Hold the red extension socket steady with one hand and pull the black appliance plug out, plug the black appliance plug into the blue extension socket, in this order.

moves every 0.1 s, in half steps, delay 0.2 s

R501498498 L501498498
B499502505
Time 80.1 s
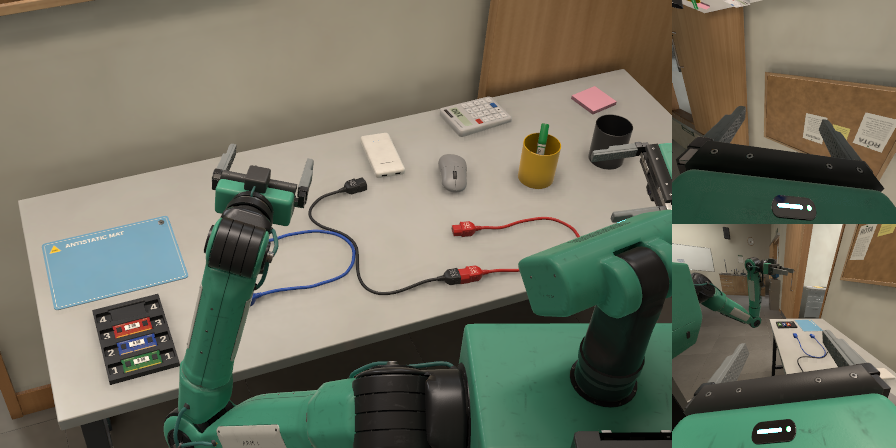C543 R609755542401507489487475596110e687822494 L475731533516507598402490517110e447817468

B497508519
R499498496 L499498496 B493516536
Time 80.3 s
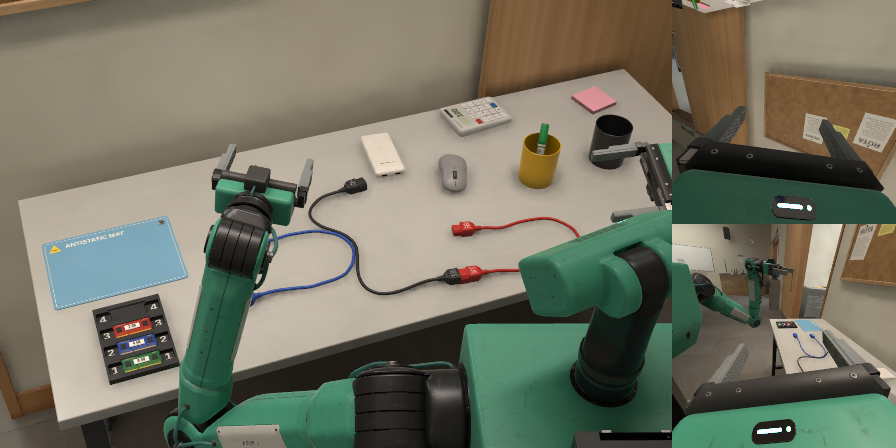C543 R607755543401507487486475596110e687821495 L474731532515507599402490516110e447817467

B490522550
B489526560
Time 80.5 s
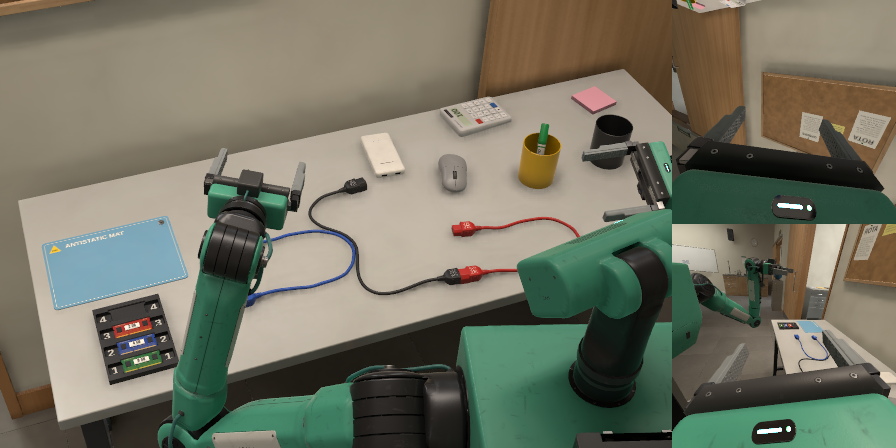C543 R599755543402507483482475595110e679821498 L466731526511507599401490512110e441817459

B488527564
B488525560
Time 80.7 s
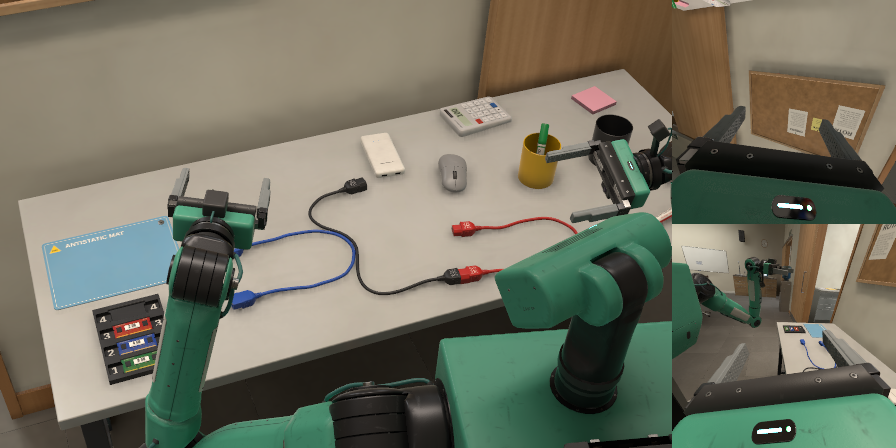C543 R581755541404507474473475593110e666822504 L450731512502507600401490503110e432817444

B490521552
B493515537
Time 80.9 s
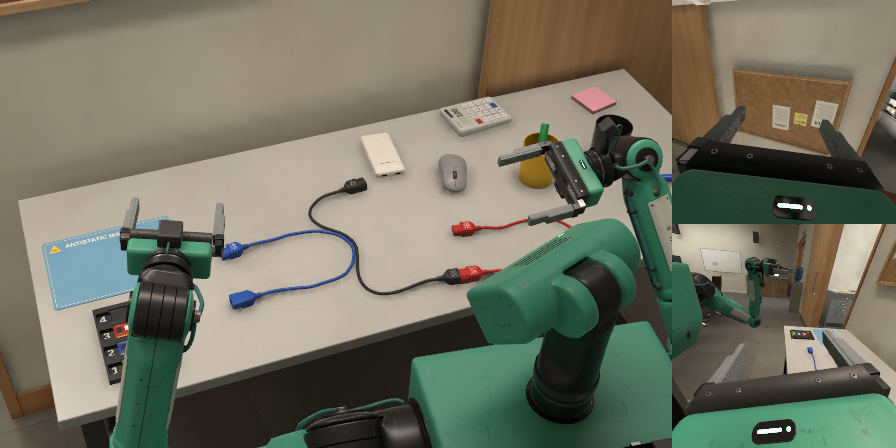C543 R560755537407507464463475590110e652822509 L433731494491507599401490492110e424817427

B497508519
hold
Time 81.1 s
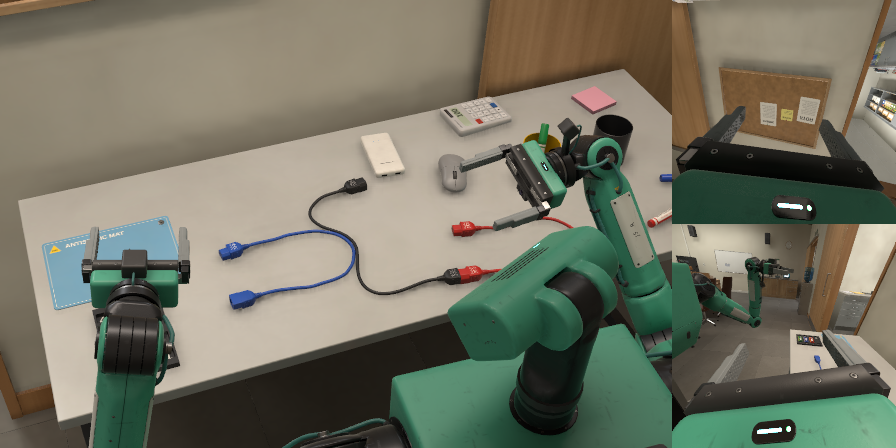C543 R551755534409508460459475588110e642822512 L426731486487507599401490487110e420817417

hold
hold
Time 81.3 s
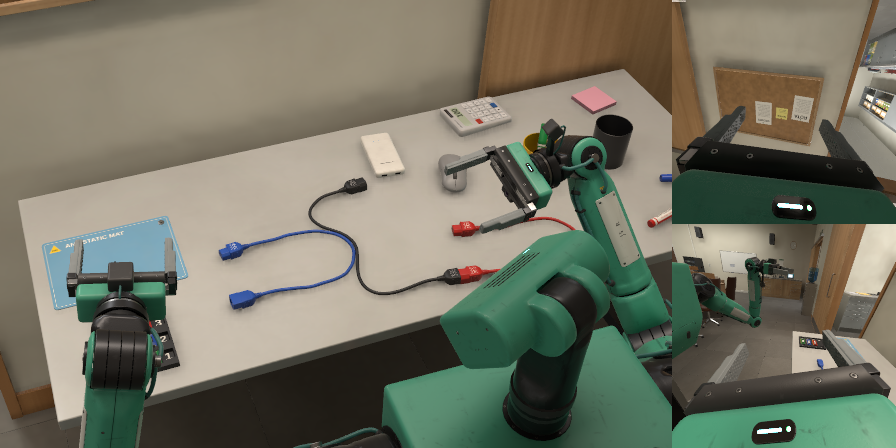C543 R551755534409507459459475588110e641822512 L426731485486507599401490487110e419817415

hold
hold
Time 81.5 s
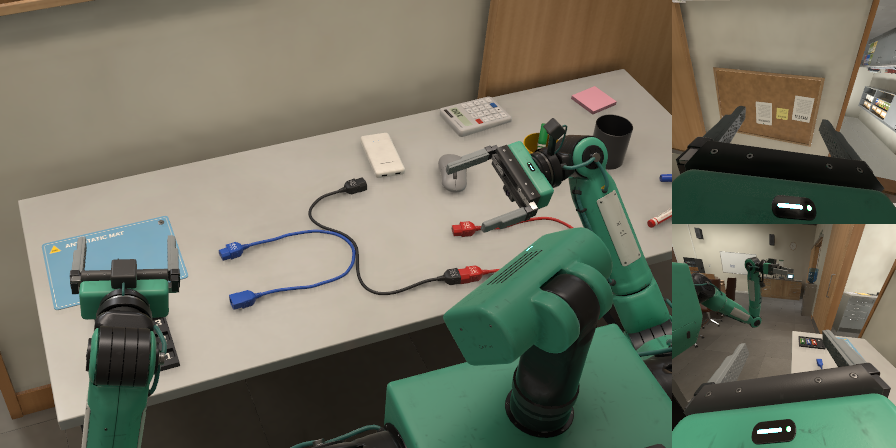C543 R552755535409507459459475588110e641822512 L427731486486507599401490487110e420817415

hold
hold
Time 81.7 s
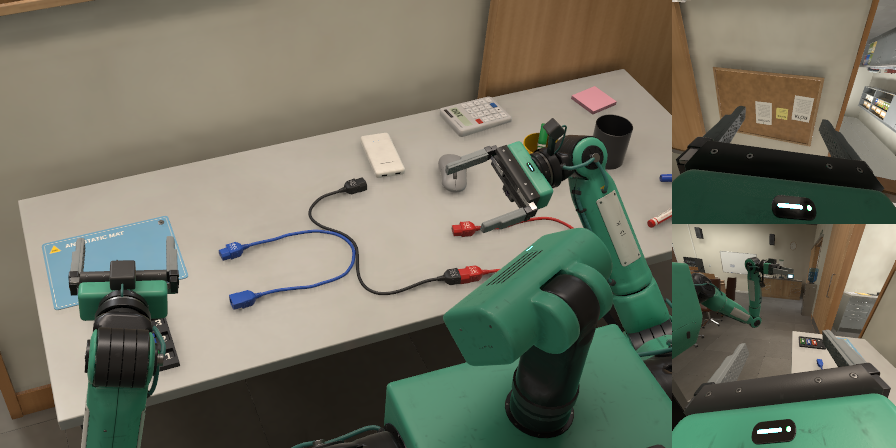C543 R551755534409507459459475588110e641822512 L426731485486507599401490487110e420817415

R507504504501500498500 L521508512498504501500
R512512510501502496496 L542518527495508503496
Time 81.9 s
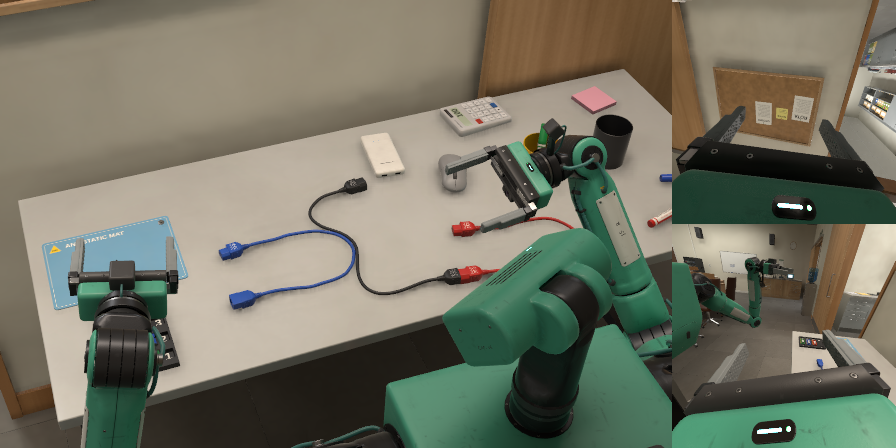C543 R551755535409507459459475588110e641822512 L426731486486507599401490487110e420817415

R518518518500504492500 L563528541494510505500
R521522521501504490496 L575536549492514506495
